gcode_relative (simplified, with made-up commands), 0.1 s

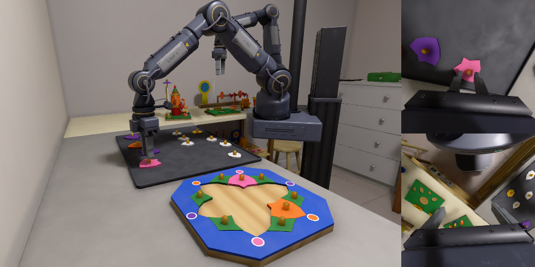R 342 -90 281, 0 0 -100, 0 100 0, 110. L 432 570 46, 0 0 -100, -78 62 0, 28. Base. Camera 56 1183 304, 29 -92 -27, -95 -30 -2

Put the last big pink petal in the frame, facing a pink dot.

T2 G91 G1 X-0.1 Y-0.2 Z-6.2
